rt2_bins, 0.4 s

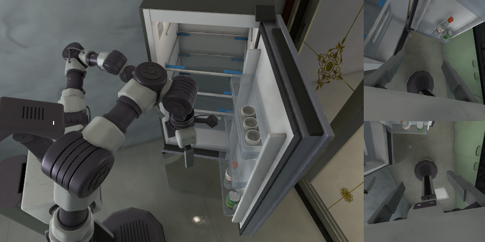R 439 -75 1414, 0 0 -100, 0 -100 0, 104. L 438 302 1173, 50 -39 -77, -34 -91 24, 92. Camera 354 -454 2048, 13 60 -79, 96 -27 -4

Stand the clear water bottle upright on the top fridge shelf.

0 128 128 128 128 128 128 0 145 111 72 104 77 129 29
